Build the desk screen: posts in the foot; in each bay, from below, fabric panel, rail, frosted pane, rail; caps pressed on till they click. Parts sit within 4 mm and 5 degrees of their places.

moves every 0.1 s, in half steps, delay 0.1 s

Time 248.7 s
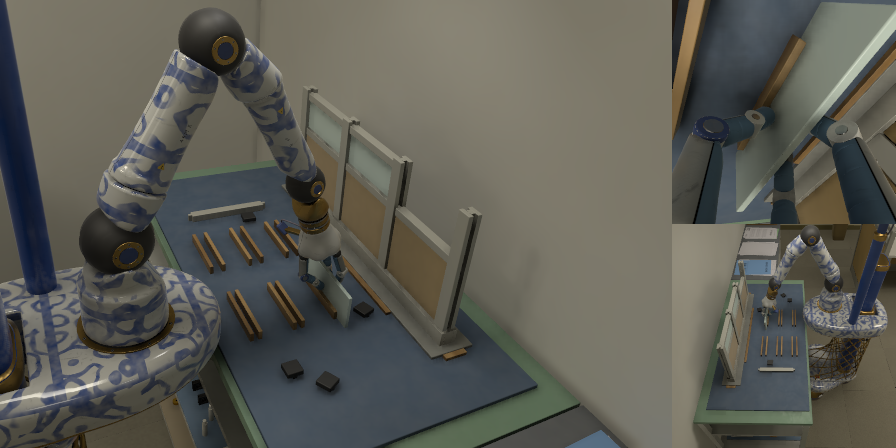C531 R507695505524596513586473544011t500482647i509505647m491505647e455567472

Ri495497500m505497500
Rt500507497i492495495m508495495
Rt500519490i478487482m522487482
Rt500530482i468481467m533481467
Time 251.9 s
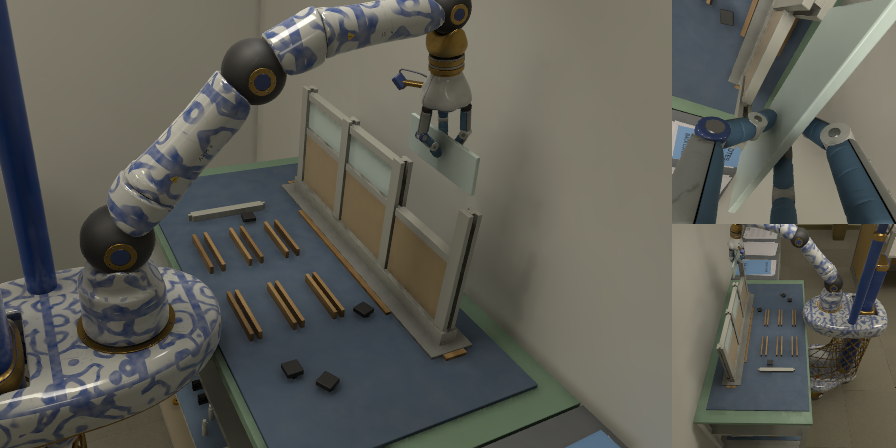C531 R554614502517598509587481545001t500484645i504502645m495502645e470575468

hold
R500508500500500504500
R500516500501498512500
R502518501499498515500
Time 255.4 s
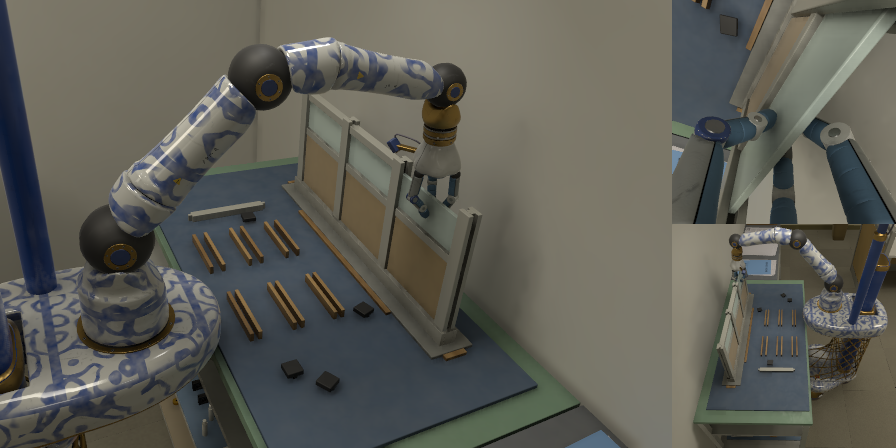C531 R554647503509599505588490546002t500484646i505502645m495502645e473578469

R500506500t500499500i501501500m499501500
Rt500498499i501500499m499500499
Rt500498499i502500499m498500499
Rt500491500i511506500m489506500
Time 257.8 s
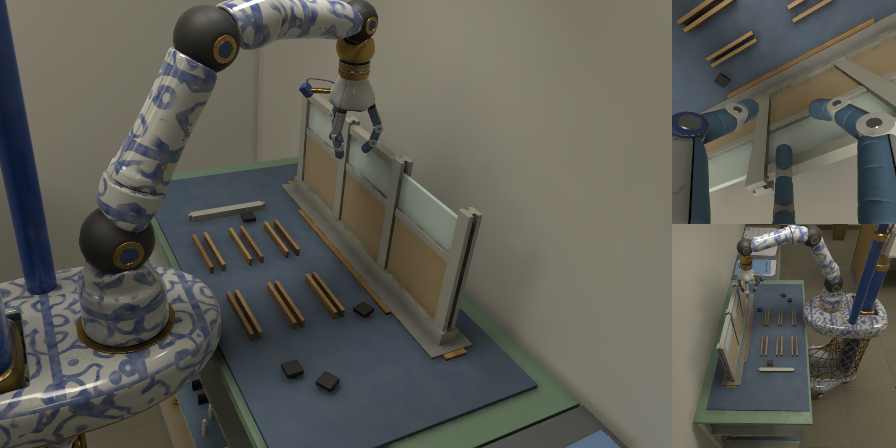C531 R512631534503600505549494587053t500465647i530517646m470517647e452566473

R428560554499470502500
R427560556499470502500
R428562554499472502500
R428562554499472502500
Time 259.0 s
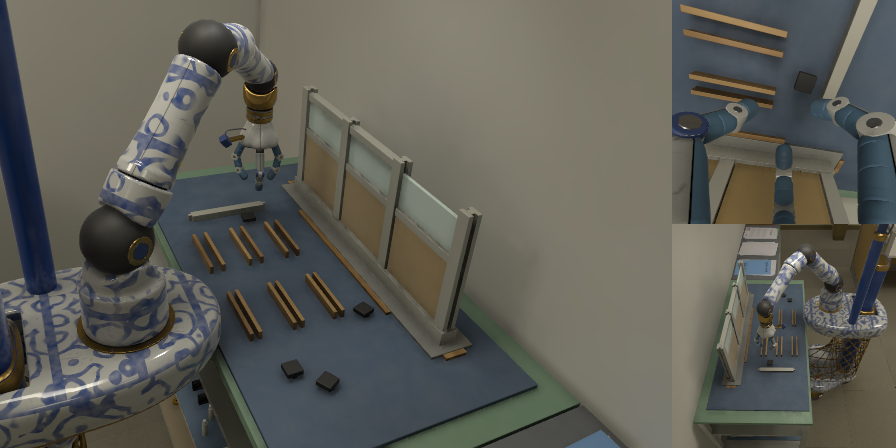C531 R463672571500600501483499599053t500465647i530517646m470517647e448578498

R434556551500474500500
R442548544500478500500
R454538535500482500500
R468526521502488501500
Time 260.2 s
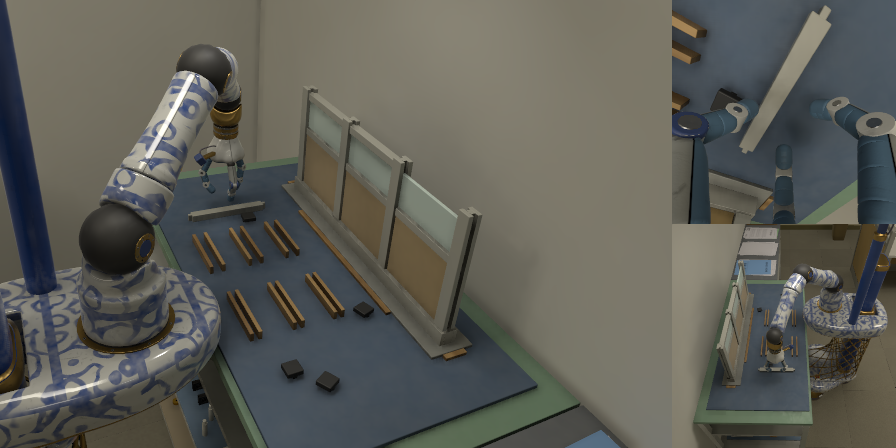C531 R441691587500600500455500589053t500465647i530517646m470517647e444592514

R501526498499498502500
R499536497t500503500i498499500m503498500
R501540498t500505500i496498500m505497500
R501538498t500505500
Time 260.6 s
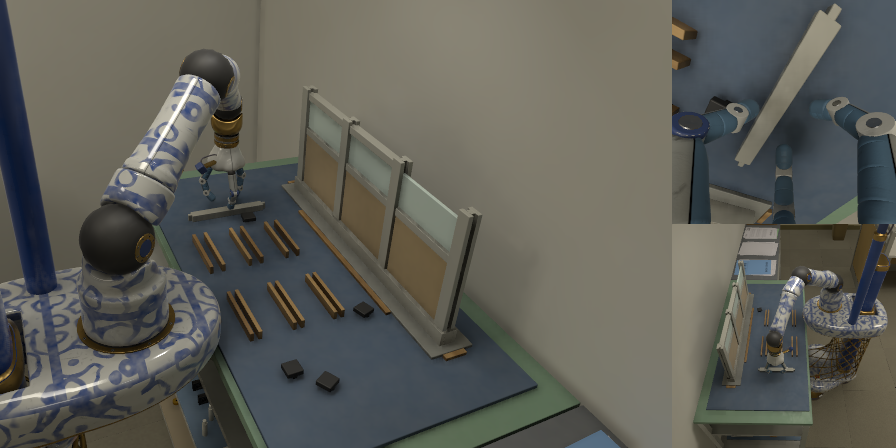C531 R442698586499600499454500589051t500466647i529517646m471517647e444595515

R500528500t500505500i496498500m505497500
R500516500t500505500i496498500m505497500
R498508499t500505500i496498500m505497500
Rt500500499i496498500m505497500
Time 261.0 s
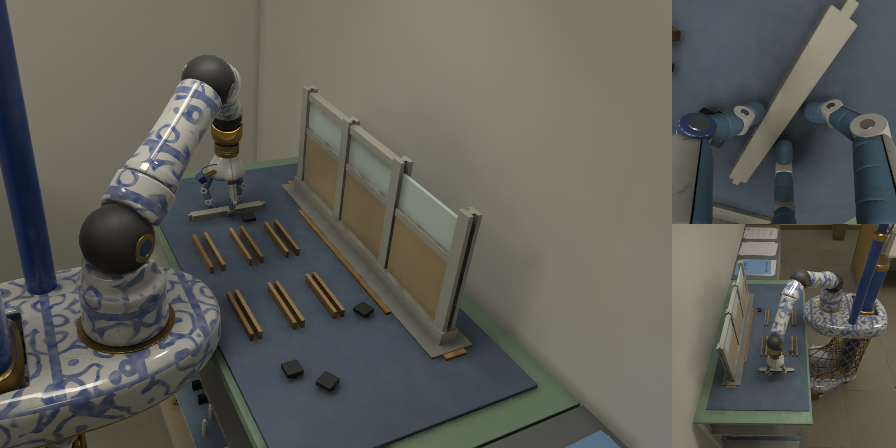C531 R442703586499600499454500589039t500472647i525514646m477513647e445598517

R500500500t500498500i496498500m505497500
Ri496498500m505497500
Ri496498500m505497500
Ri496497500m505497500
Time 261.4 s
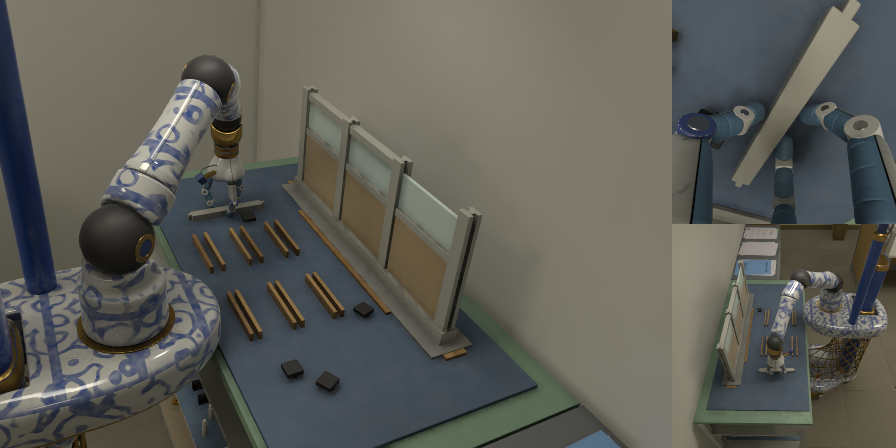C531 R441703586499600500454500589033t500471647i520512646m482510647e445598517

Ri496497501m505497500
Ri496497500m505497499
Ri496497500m506496499
Ri495497500
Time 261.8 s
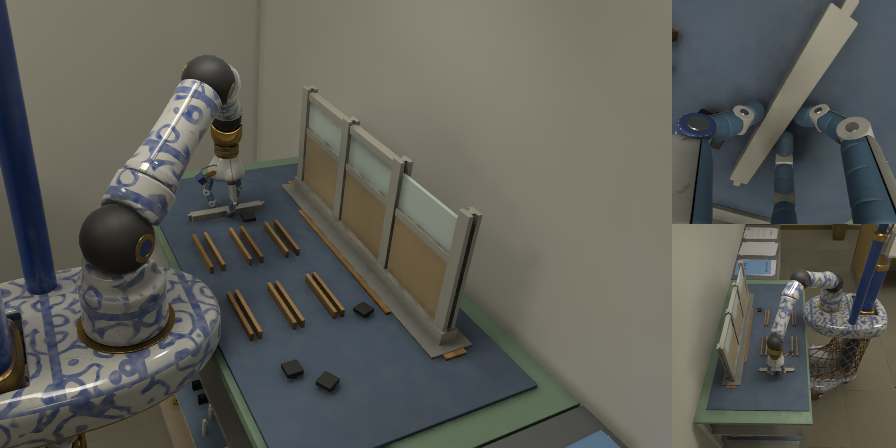C531 R441703586499600500454500589026t500471647i516509647m487508647e445598517

Ri495497500m505497500
Ri495497500m505496500
Ri495497499m506496499
Rt500502499i498499499
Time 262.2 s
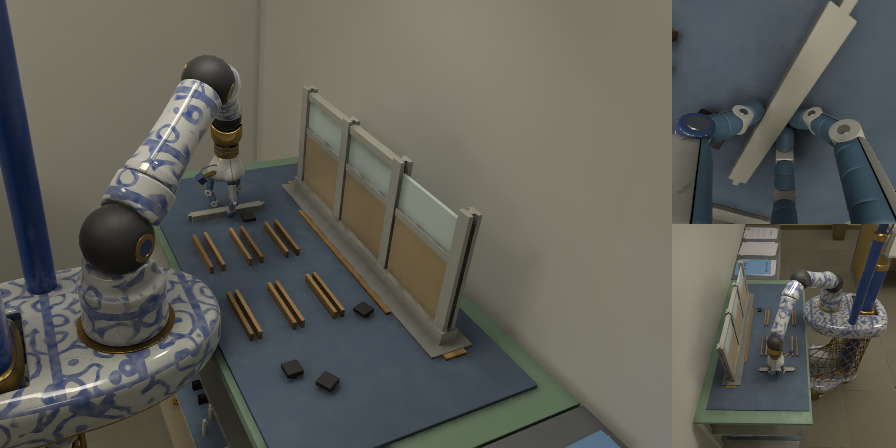C531 R441703586499600500454500589020t500470647i511506647m491506648e445598517

Rt500515495i485492491m516490489
Rt500527487i474484478m527483476
Rt500535481i467480467m533478464
Ri468481468m532479466
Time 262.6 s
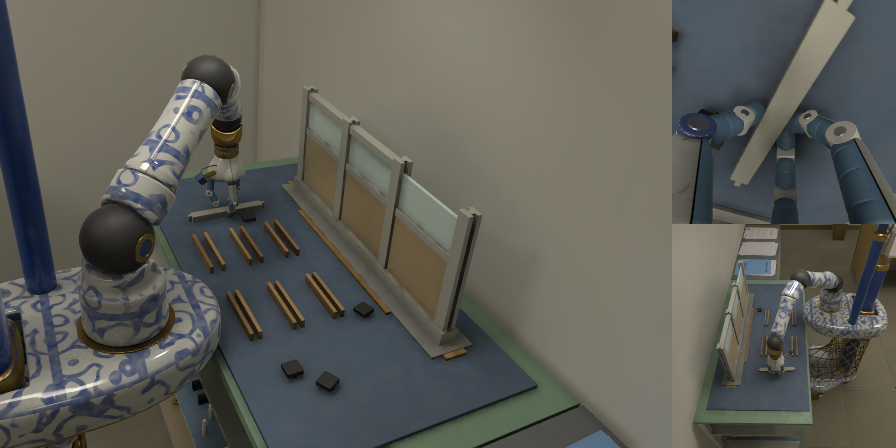C531 R441703586499600500454500589012t500472646i507504645m496505646e445598517

Rm532479465
Rt500532483
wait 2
R501488498
R501476498
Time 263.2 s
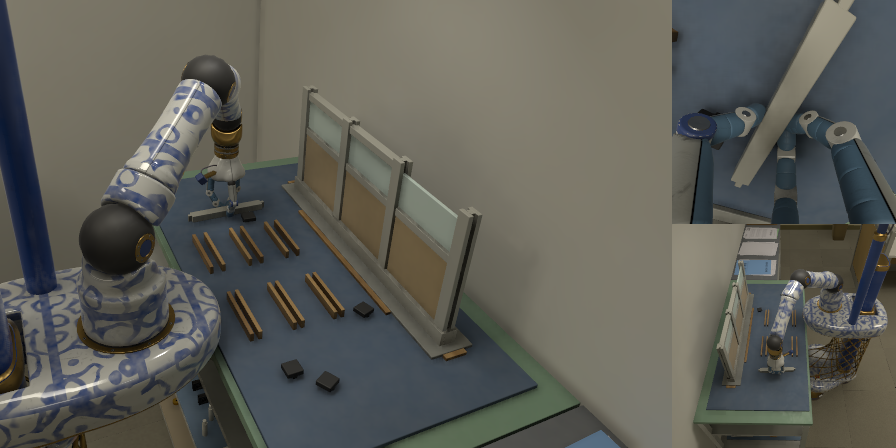C531 R441703586499600500454500589011t500473646i506505644m496505645e445598517

R505460496500502500500
R510444494500504500500
R520430484500508500500
R531420476500512500500
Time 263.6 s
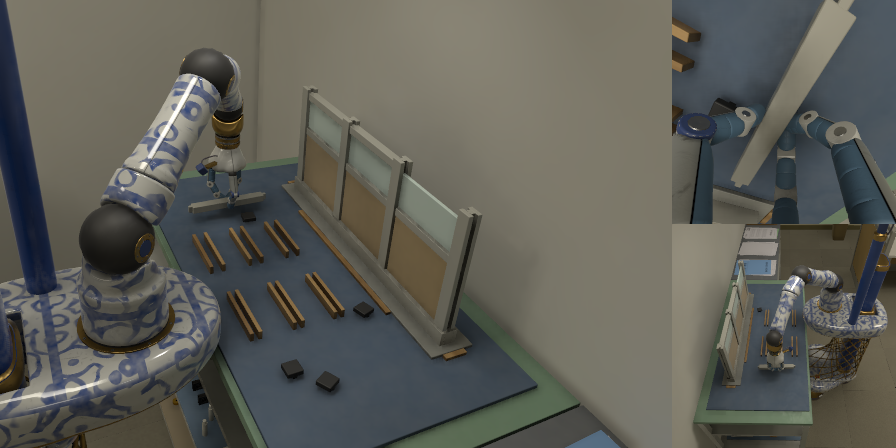C531 R443695585499600500455500589011t500473646i506505644m496505645e445593514

R546418465499518502500
R557422458499524502500
R564426453500528500500
R568428450500528500500
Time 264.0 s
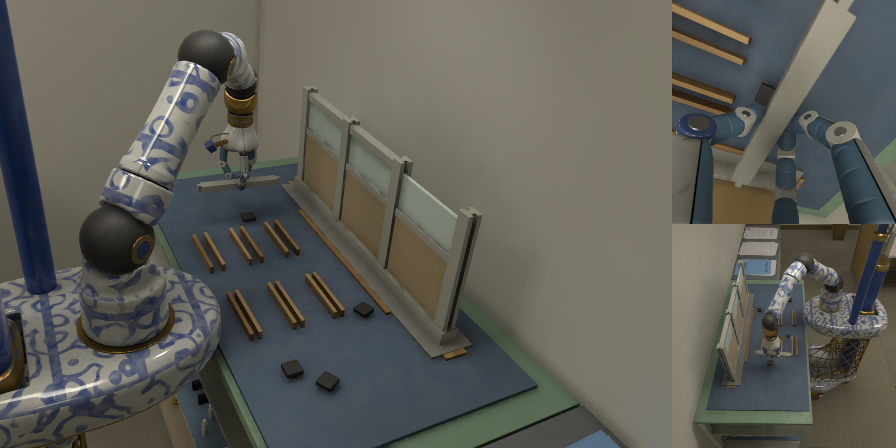C531 R450680580499600501465499594011t500473646i506505644m496505645e447582504

R569428448499528502500
R569428448499528502500
R570428449498528499500
R570428449498530499500
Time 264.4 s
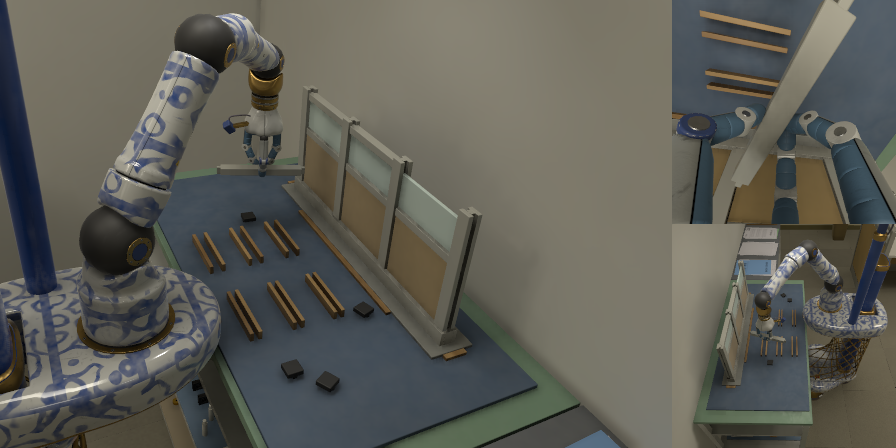C531 R467662567498600502489498599011t500473646i506505644m496505645e448573491

R568430450500528500500
R568430450500528500500
R569428448500528500500
R569430448500528500500
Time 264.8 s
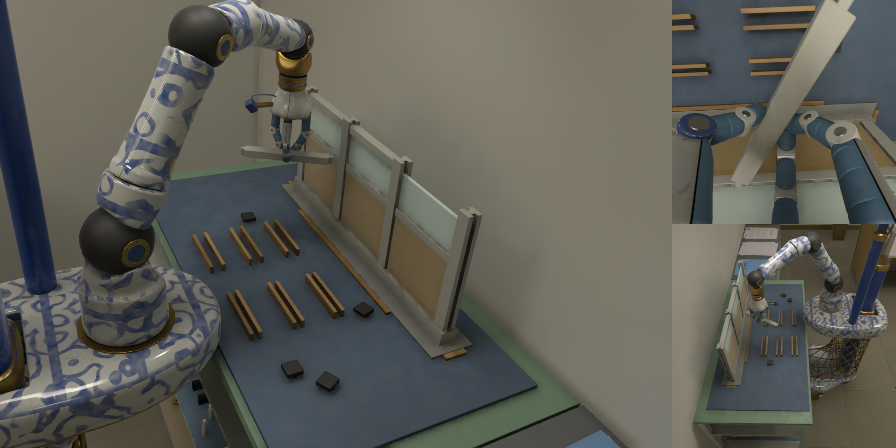C531 R482646556499600503511497599011t500473646i506505644m496505645e448569482

R570432449500530500500
R570436449500530500500
R573446444498530499500
R577458441498532499500
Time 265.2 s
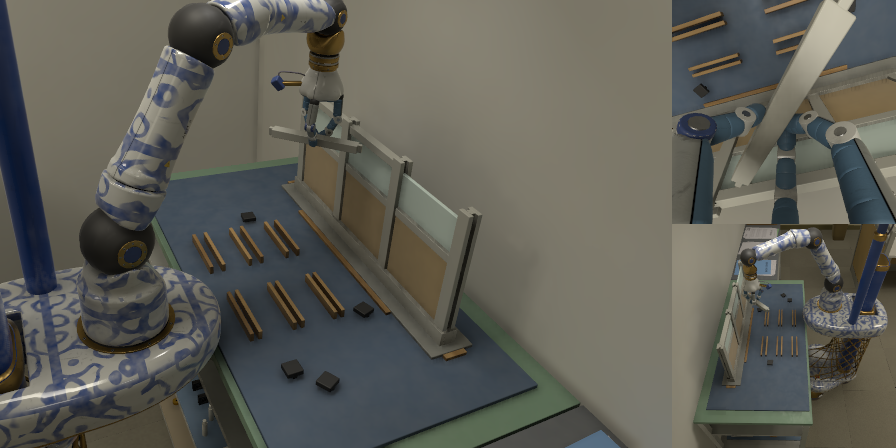C531 R498630545500600504533497594011t500473646i506505644m496505645e450567477

R581472441500534500500
R585482439500536500500
R587492435501536498500
R587498435501536498500
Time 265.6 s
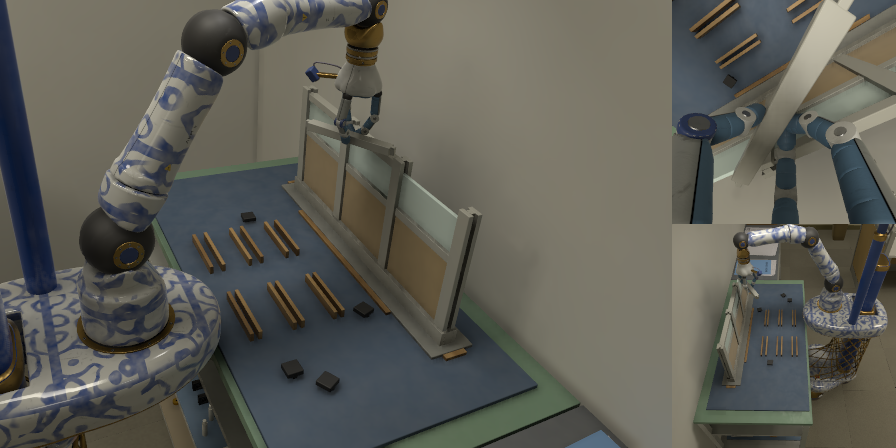C531 R516623531500600504557497582011t500473646i506505644m496505645e456569475

R588498434501536498500
R590500435499536497500
R587500435499536497500
R582500440501534498500
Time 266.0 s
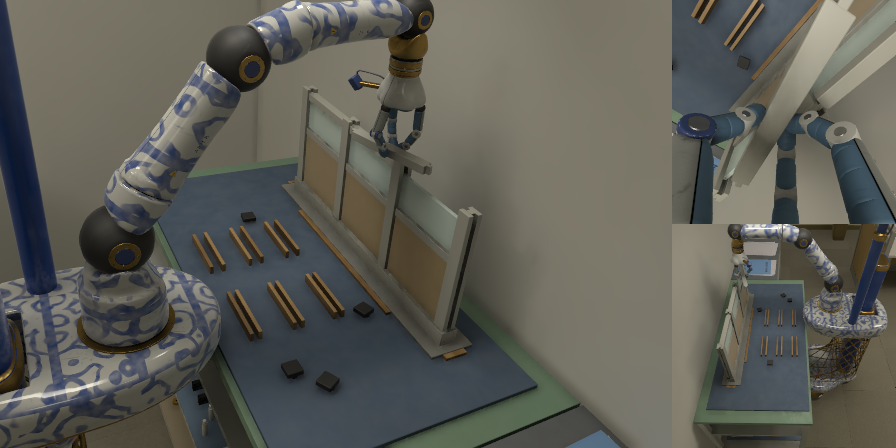C531 R536623517502600504577496563011t500473646i506505644m496505645e466574473

R569500448501528498500
R554500459499522497500
R537500472499516497500
R523500483500510500500
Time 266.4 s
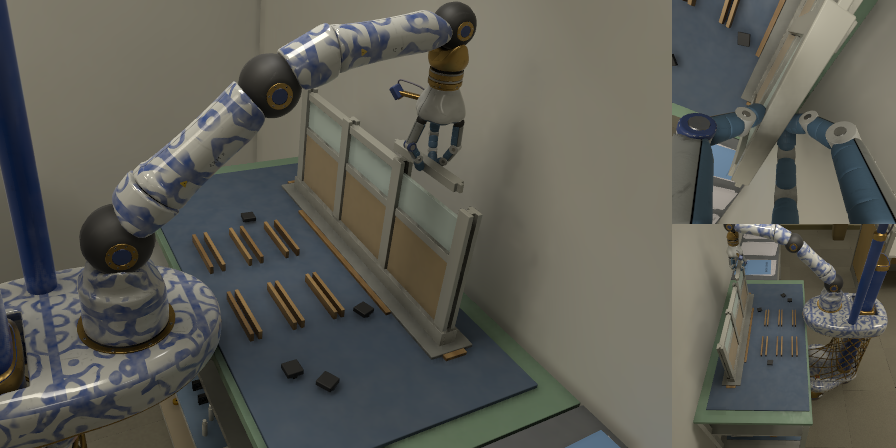C531 R551623505504600503589495544011t500473646i506505644m496505645e477583472

R511498492500506500500
hold
hold
hold
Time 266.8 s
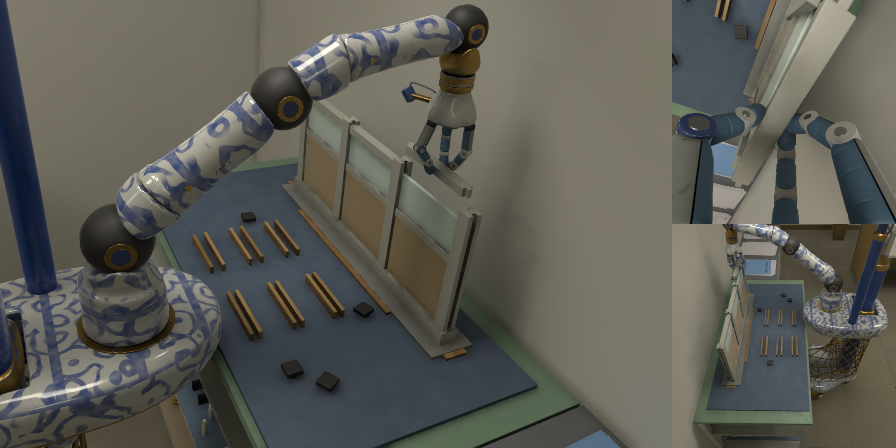C531 R555623503504600503592495540011t500473646i506505644m496505645e481586472

hold
R499510502503496504500
R498520504505496507500
R499520502503498506500
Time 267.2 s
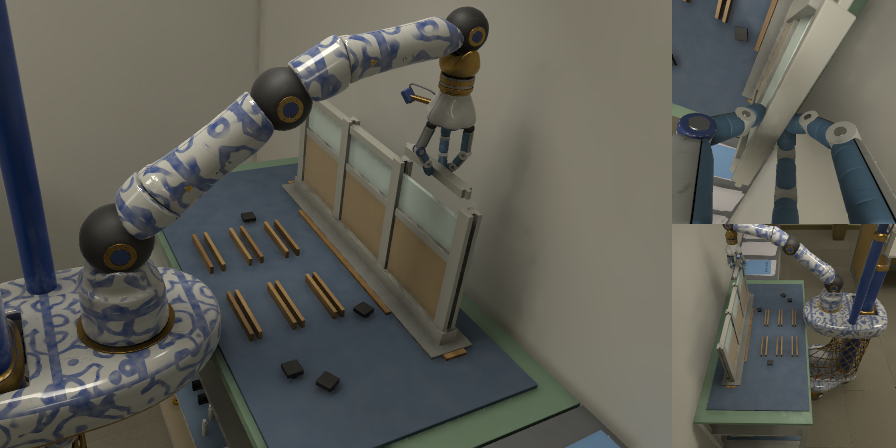C531 R554625503502600505591496541011t500473646i506505644m496505645e481587472

R500514500
R500512500499500502500
R501510498498500504500
R502510496
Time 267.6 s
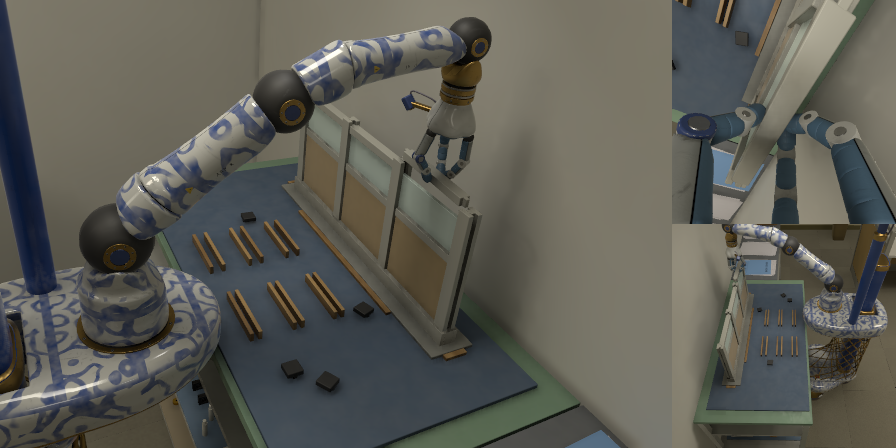C531 R554628503499600505591499542011t500473646i506505644m496505645e482587472

R504508493
R501508494499500502500
R500510500496500503500
R500510504496500500500
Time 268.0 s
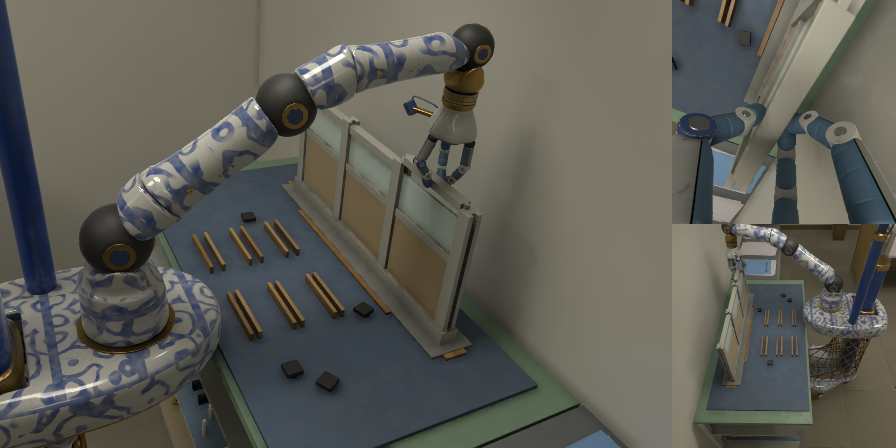C531 R555630502498600504591501542011t500473646i506505644m496505645e483589472

R498506504496500500500
R497502501496500500500
hold
hold
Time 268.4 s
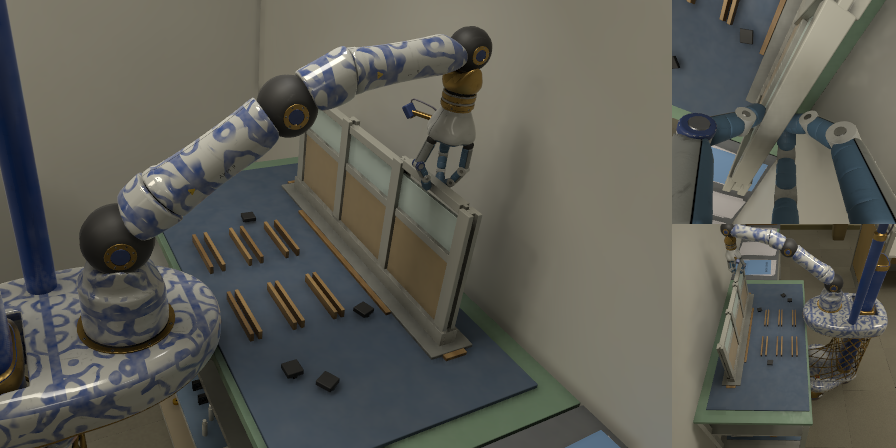C531 R555632503498600501591502542011t500474646i506505644m496505645e483590473

hold
R500508500499500502500
R500520500497500501500
R500518500497500501500
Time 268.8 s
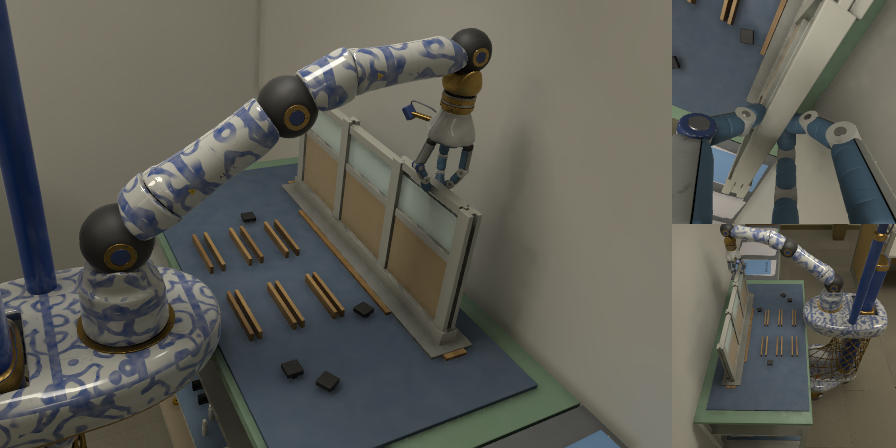C531 R555633503497600500591503542011t500474646i506505644m496505645e483590473

R499510502
hold
R500502500
hold
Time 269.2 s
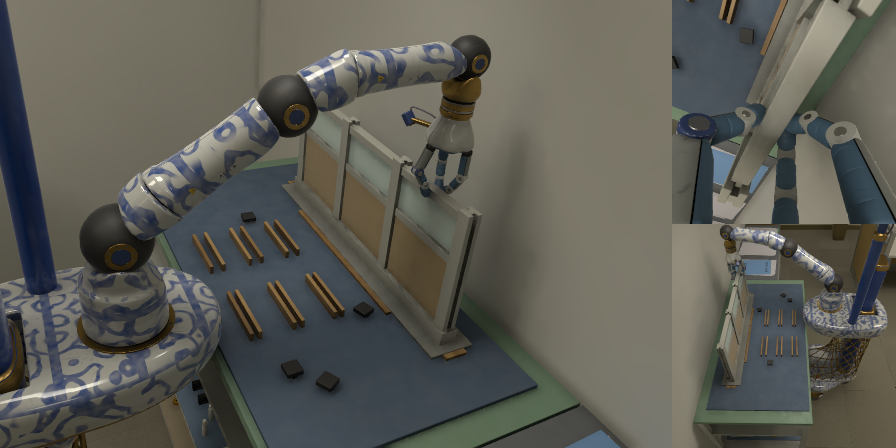C531 R555636503497600499591503542011t500474646i506505644m496505645e483590474

hold
R500502500t500517493i482489487m519487485
Rt500501500i499500500m501500500
R500504500t500499500i501500500m499500500
R500504500t500499500i501501500m499500500
Rt500499499i501500499m499500499
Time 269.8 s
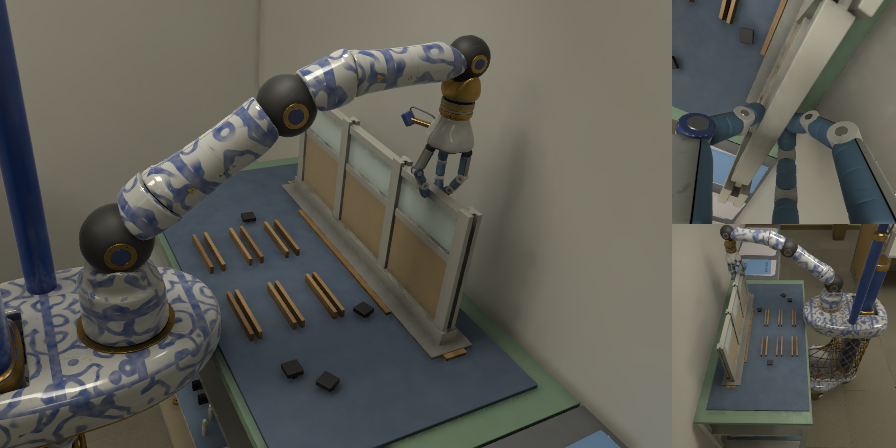C531 R555636503497600499591503542015t500472646i508506645m495507646e483590474

Rt500498499i502501499m498501499
Rt500491500i512506501m487505500
Rt500483500i520510501m474512499
Rt500488501i518509502m476511500
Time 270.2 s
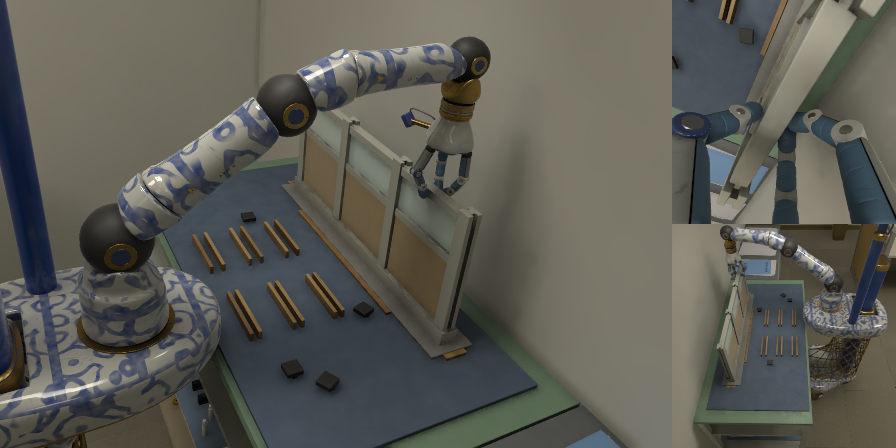C531 R555636503497600499591503542022t500468646i511508645m492508646e483590474

R500496500t500495501i513506501m485507501
R500488500t500503501m495502501
R497478496t500505500
R490470488t500505500i501501500
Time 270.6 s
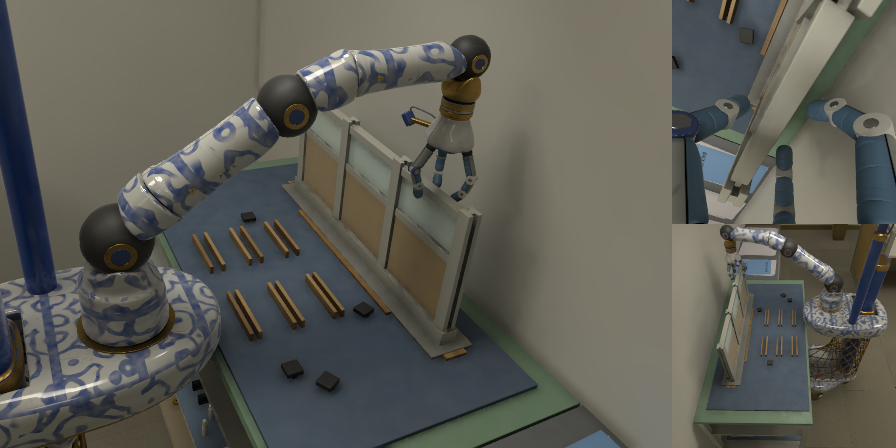C531 R555635503497600499591503542058t500457647i529516646m470518646e483590474

R481468476500502500500t500503500m501499500
R469472461500504500500t500505500
R459480446500506500500t500502499i497498499m503498499
R449500434500508500500t500509498i489493497m511494497
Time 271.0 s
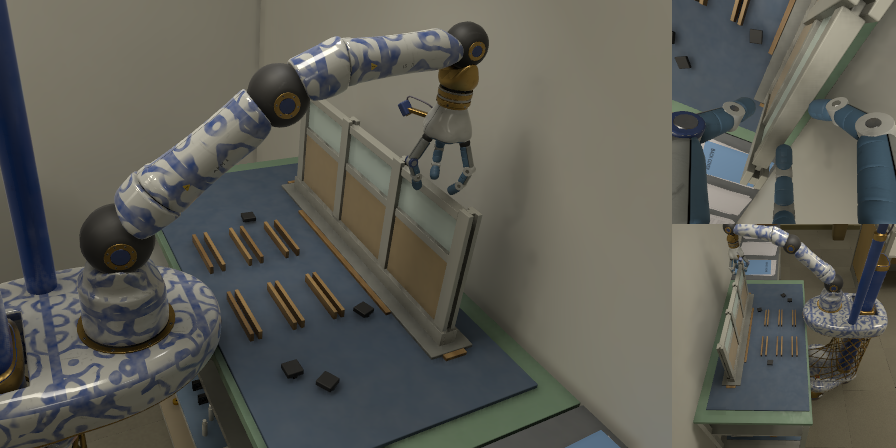C531 R551629498497600499592503540054t500463647i530517646m471517646e478583470

R445522430500508500500t500502500i498499500m502499500
R446544430500506500500t500507499i493496498m507496498
R451560435500506500500t500498501i506504502m494503502
R453572439500506500500
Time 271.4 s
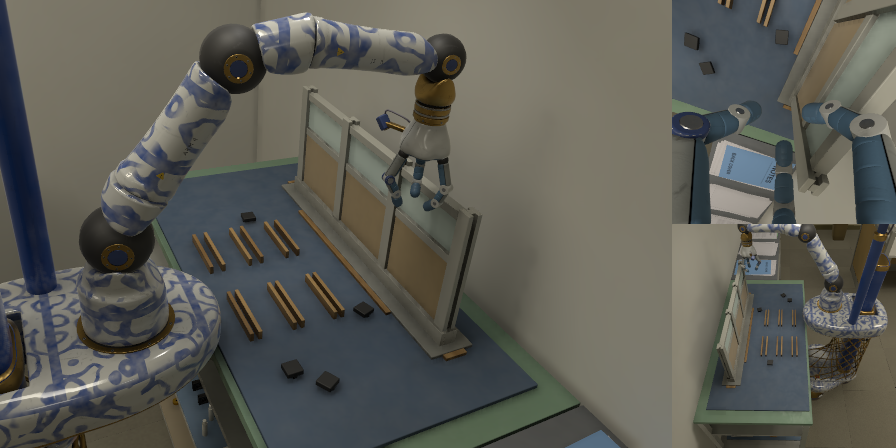C531 R539634483498600500594502535042t500468646i524514645m476514645e462569461

R454578441500506500500
R453580443497506501500
R455580444497506501500
R456580442500506500500
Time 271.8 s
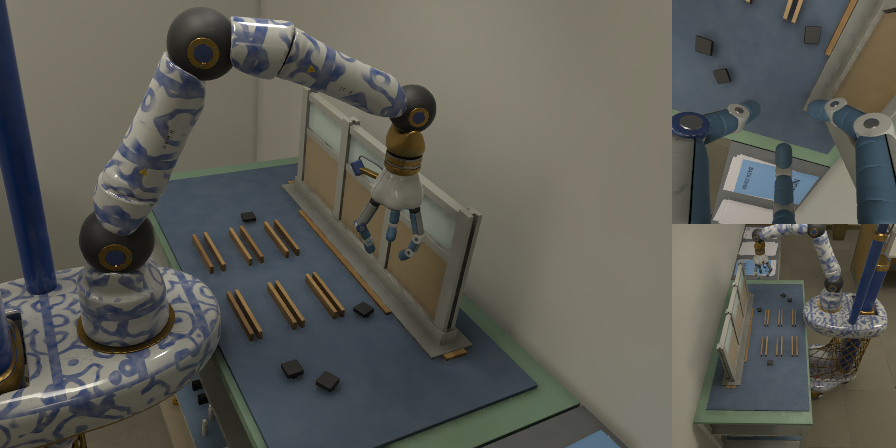C531 R529651470498600500595502531050t500467646i529517647m471516647e454564456

R456580442500506500500
R456580442500508500500
R455580444500506500500
R457578445498506499500
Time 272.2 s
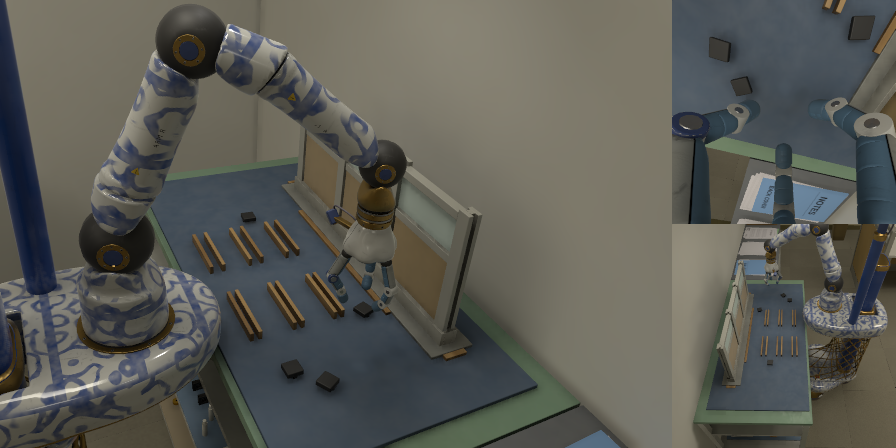C531 R519669457499600500597501526051t500467646i529517647m471516647e452563453

R459574446498506499500
R466560457500504500500
R472548467500504500500
R481532476
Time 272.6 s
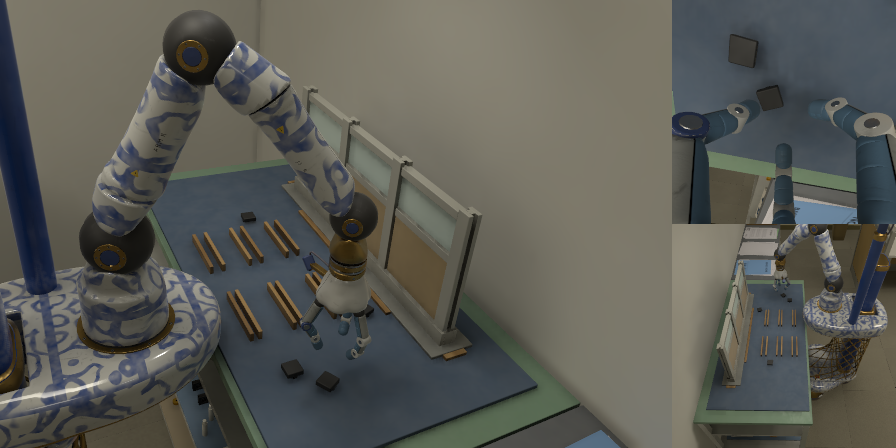C531 R510685446499600500598501522051t500467646i529517647m471516647e455564450

R490518485
R495508493
R498502499
hold
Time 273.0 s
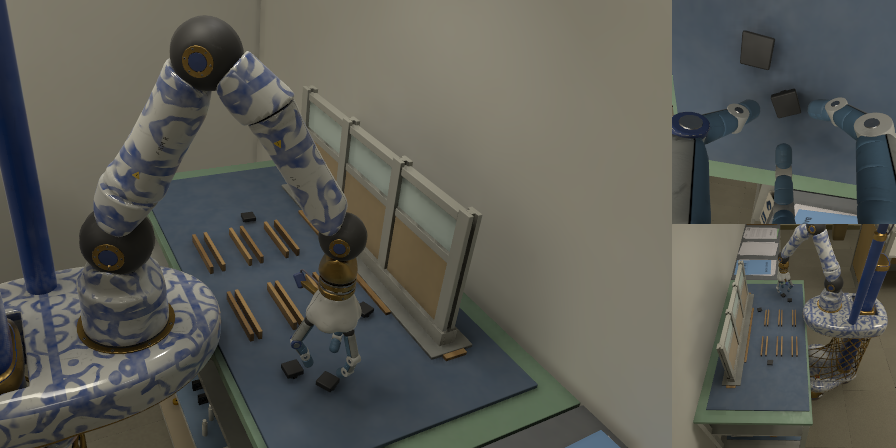C531 R507691442499600500598501521051t500467646i529517647m471516647e457565449

hold
R500506500
R500514500
R502526501500498500500
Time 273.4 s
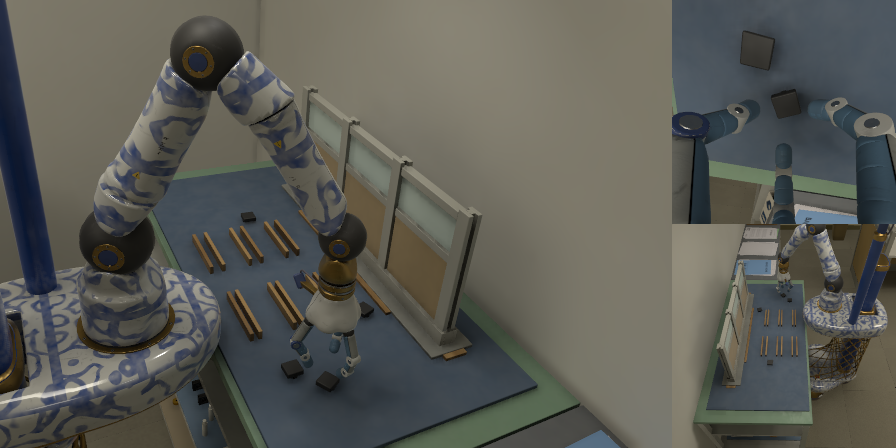C531 R507691442499600500598501521051t500467646i529517647m471516647e457565449

R502536501
R503540499
R500538500499498497500t500502500i497498500m503499500
R500530500t500505500i495497500m505498500
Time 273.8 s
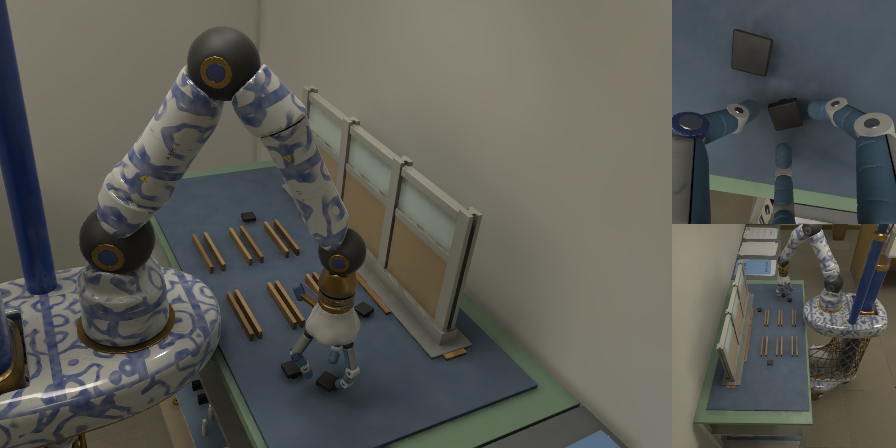C531 R508699442499600500598501522051t500467646i529517647m471516647e463568449

R500518500
Rt500505500i495497500m505497500
Rt500504500i495497500m505497500
Rt500504500i495497500m505497500
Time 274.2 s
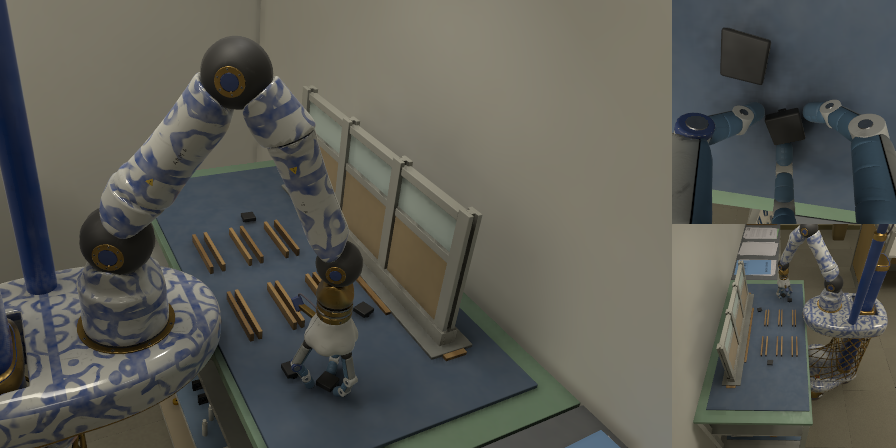C531 R508703442500600500597500522041t500472646i524514647m476514647e467570448

Rt500504500i495497500m505497500
Rt500502499i496498498m504497498
Rt500506498i491495496m509495496
Rt500511496i486492493m514492493
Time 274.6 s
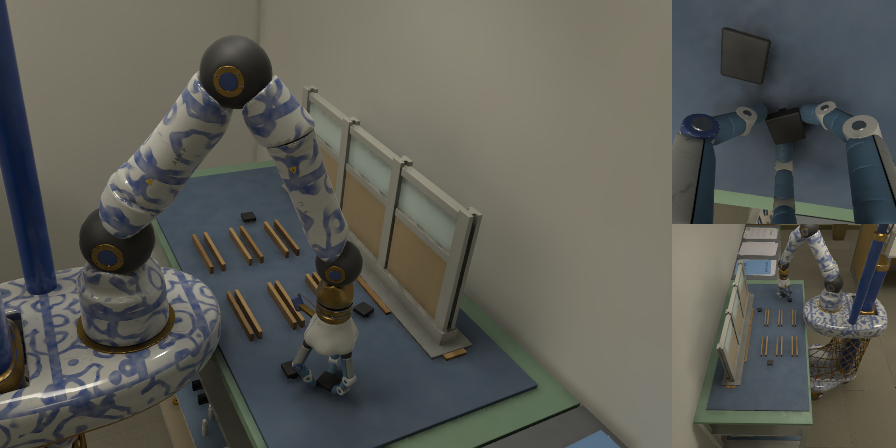C531 R508703442500600500597500522035t500473647i521512647m478513647e467570448

Rt500511495m514492493
hold
R500500500
Rt500510496
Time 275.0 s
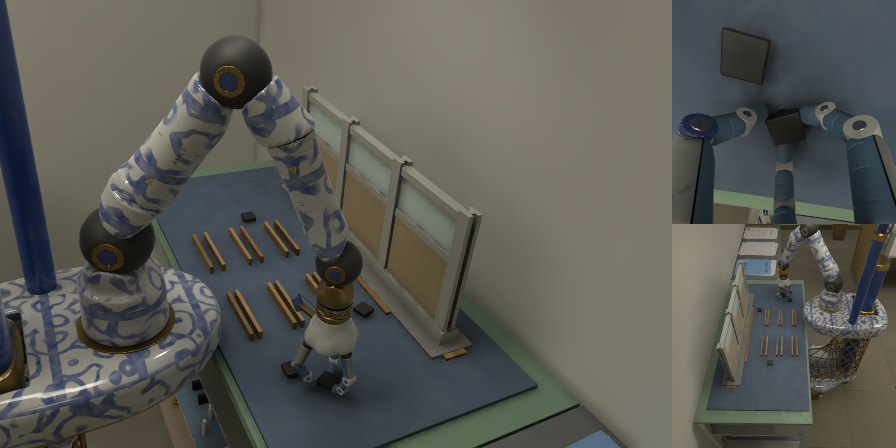C531 R508703442500600500597500522033t500474646i521512646m479512646e467570448

R500490500i487492494
R500478500
R502460501
R507444504500502500500
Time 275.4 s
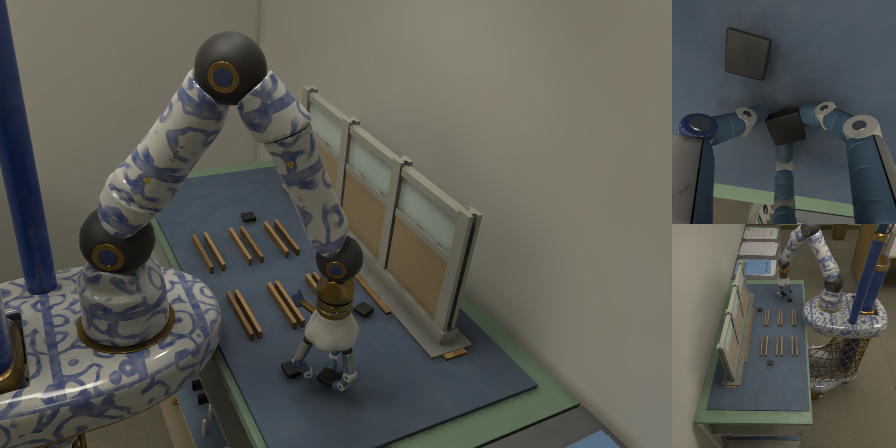C531 R508700442500600500597500522033t500474646i521512646m480512646e465569449

R515428510502506501500
R525418518502508501500
R536414522500510500500m512491494
R545412526501512498500
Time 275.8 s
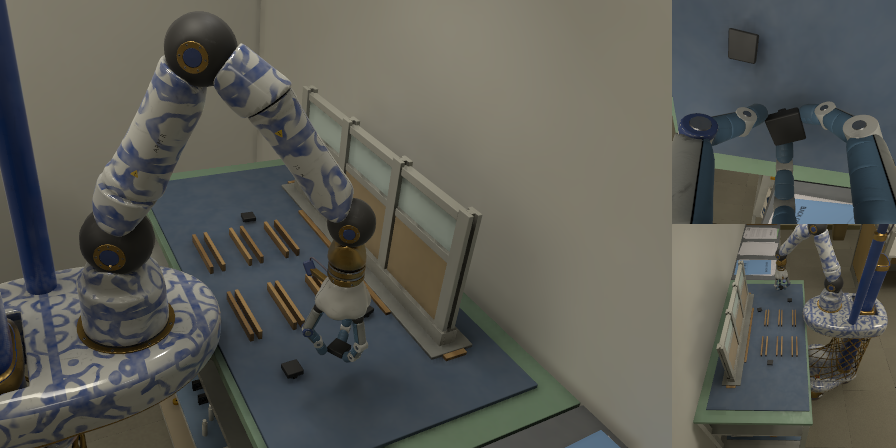C531 R512683445500600500598499518033t500474646i521512646m480512646e455564450

R551412532503514499500
R554414536503514499500
R555416536503514499500
R555416536503516499500
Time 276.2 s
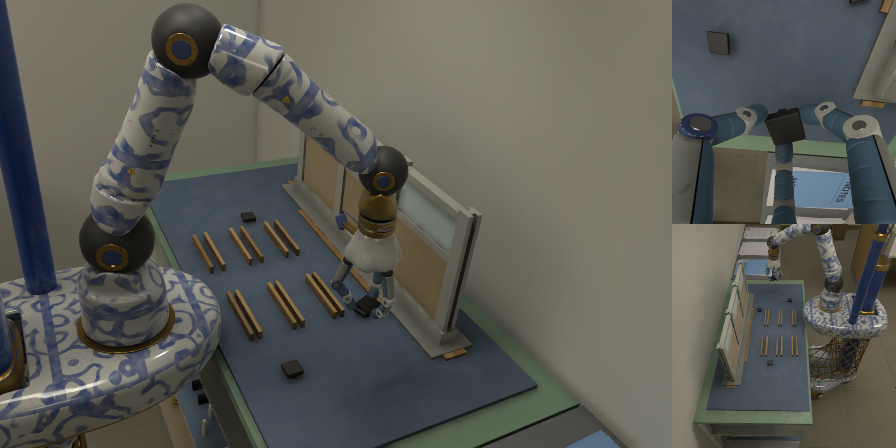C531 R523663452502600501600498507033t500474646i521512646m479512646e450562452

R558416536503516499500
R558416536501516498500
R555416536501514498500
R557416537504514497500
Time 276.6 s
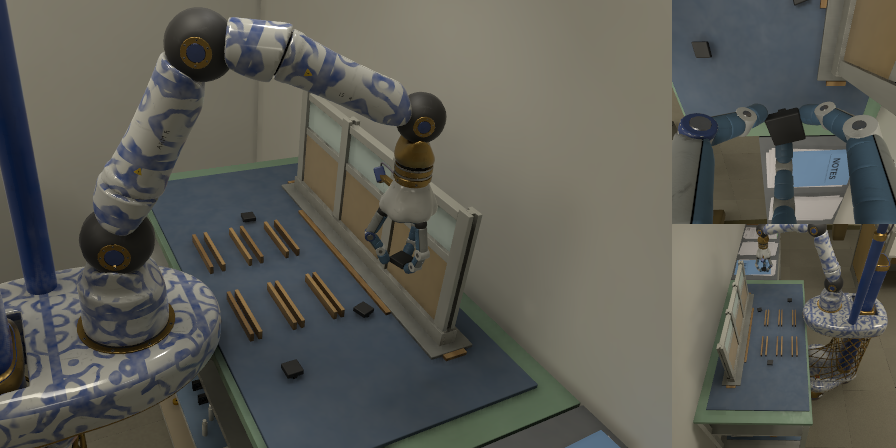C531 R536644460503600502600497495033t500474646i520512646m479512646e454563454

R562422538504516497500
R562432540502518496500
R567446545502518496500
R568462543502518496500
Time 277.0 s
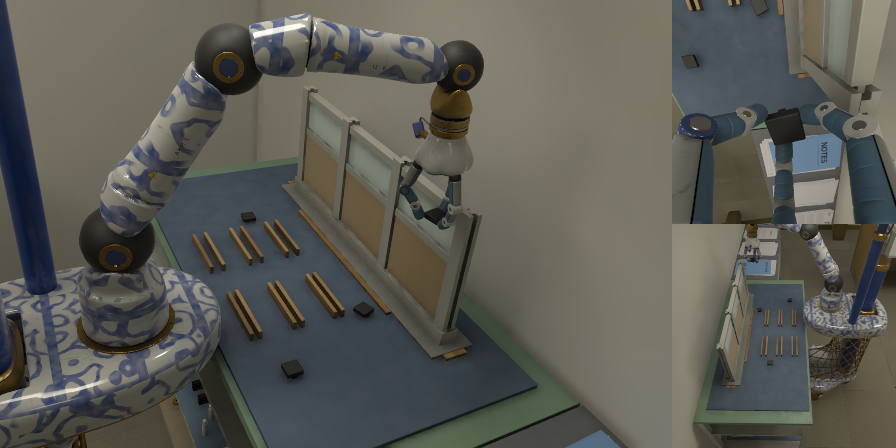C531 R549627468505600503598495482033t500474646i520512646m479512646e463569457

R563478538502518496500
R555490534501516498500
R540498523501510498500
R525502516501506498500
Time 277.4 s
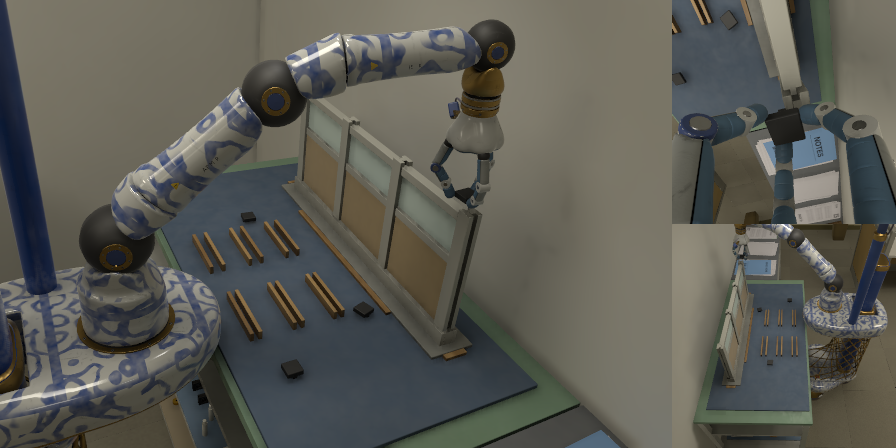C531 R560623476506600503596495471033t500474646i520512646m479512646e479581462

R511502508
hold
hold
Rm511490494
R501502498
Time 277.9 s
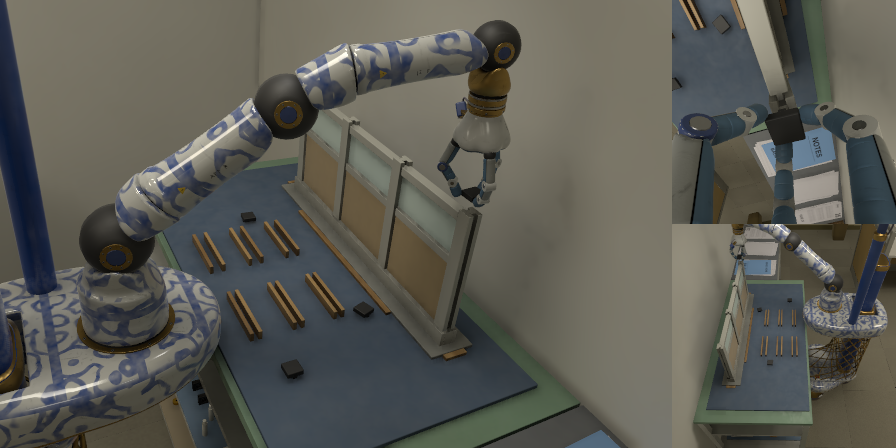C531 R564623478507600503595494469033t500474646i520512646m479512646e483586463

R503510499502502501500
R503518499501502503500i488491494m512492494
R503520499498500504500
R502518501498500504500
